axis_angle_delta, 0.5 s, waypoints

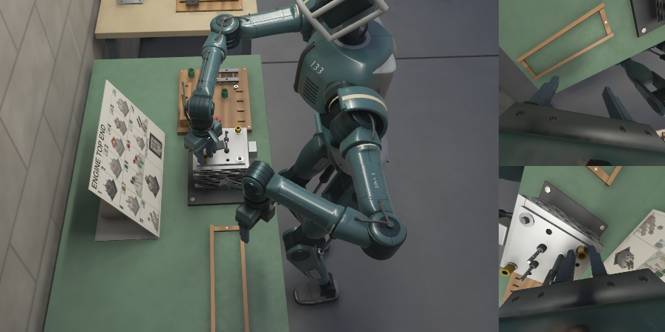R 432 107 146, 0 0 -100, 70 72 0, 26. L 300 396 211, 0 -1 -100, -66 -75 1, 82. Base. Camera 367 1119 1382, -4 -62 -79, -100 6 1

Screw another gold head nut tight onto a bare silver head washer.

right position: 0.0 0.0 0.0; rotation: 0.00 0.00 1.00 22.9; gripper: 1.0
left position: 0.0 0.0 0.0
